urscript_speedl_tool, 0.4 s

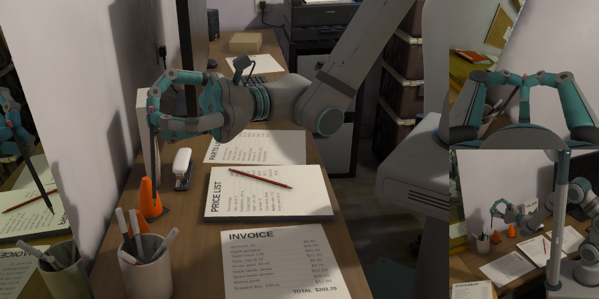R -138 274 646, -91 -10 -41, -41 3 91, 3, tips 0 -15 160, 8 6 161, -8 6 161. Camera 590, -2 47 88, 100 5 0

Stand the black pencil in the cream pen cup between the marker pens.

speedl(in_tool([-0.011, -0.006, 0.035, 0.03, 0.00, 0.13]), a=5)
rq_move(254)
set_thumb([0.000, 0.000, 0.000])
set_index([0.000, 0.000, 0.000])
set_middle([0.000, 0.000, 0.000])
